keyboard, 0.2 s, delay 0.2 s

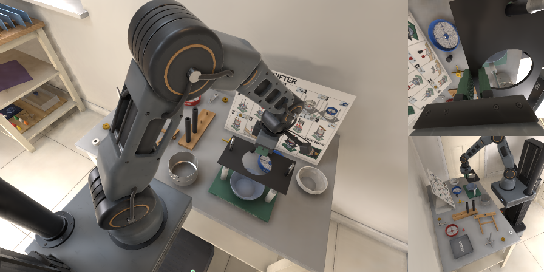R 212 532 380, 1 100 0, -47 1 -88, 14. Base. Camera 741, 4 78 62, 100 -5 0

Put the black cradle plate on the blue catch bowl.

> f37 x14
